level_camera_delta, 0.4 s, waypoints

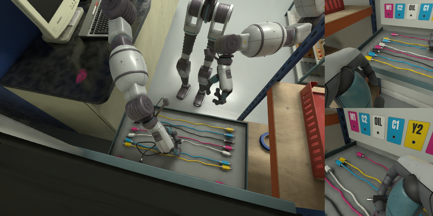R 18 717 190, 50 86 8, 14 1 -99, 3, tips 24 40 133, 28 71 135, 9 56 79. L 189 696 412, -40 89 -21, -45 1 89, 17, tips 24 -32 133, 25 -84 135, 9 -55 93. Base. Camera 1539, -7 88 46, 100 7 0

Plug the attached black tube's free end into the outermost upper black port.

R585498472499536498497t500509496i501491495m500500500 L500500500t500500500i500500500m500500500 B500500500
